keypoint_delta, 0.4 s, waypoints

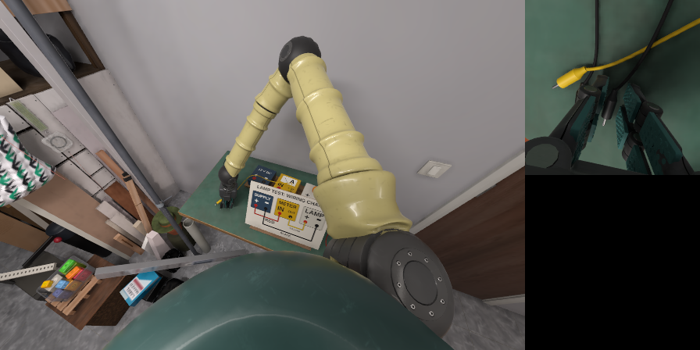R -181 795 505, -14 99 1, 99 15 -3, 21. Base. Head -34 49. Camera 815, 0 75 66, 100 0 0

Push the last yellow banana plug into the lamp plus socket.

R499504500522504500479497501 B500500500 E501500
